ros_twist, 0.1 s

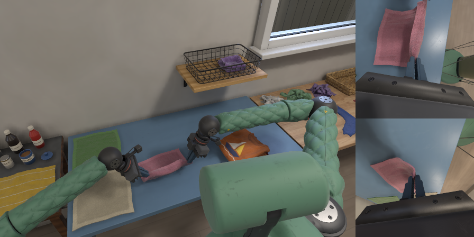R 560 -97 882, 8 38 -92, -100 3 -7, 6. L 564 113 884, 5 -59 -81, -100 2 -7, 4. Base. Camera -73 221 1714, 71 -29 -64, -39 -92 -1

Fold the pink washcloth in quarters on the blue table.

right_twist: {linear: {x: -0.007, y: 0.003, z: -0.009}, angular: {x: 0.00, y: 0.00, z: 0.00}}
right_gripper: {position: 0.007}
left_twist: {linear: {x: -0.010, y: 0.002, z: -0.004}, angular: {x: 0.00, y: 0.00, z: 0.00}}
left_gripper: {position: 0.000}
cmd_vel: {linear: {x: 0.000, y: 0.000}, angular: {z: 0.00}}
